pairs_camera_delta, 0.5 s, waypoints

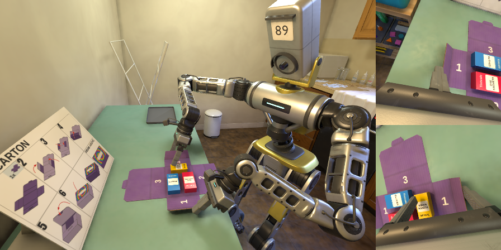R -65 140 812, -38 90 22, -15 -30 94, 110. L 28 267 574, -66 71 24, -15 -44 89, 0. Base. Camera 526, 3 -90 -44

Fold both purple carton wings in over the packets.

R: position x=+4 y=-4 z=-30 rotation rx=-2.1 ry=+0.6 rz=-2.6 grip=-1 | L: position x=-3 y=-26 z=+22 rotation rx=+0.2 ry=+0.3 rz=+0.0 | base forward=+0 left=+0 turn_left=+0.0
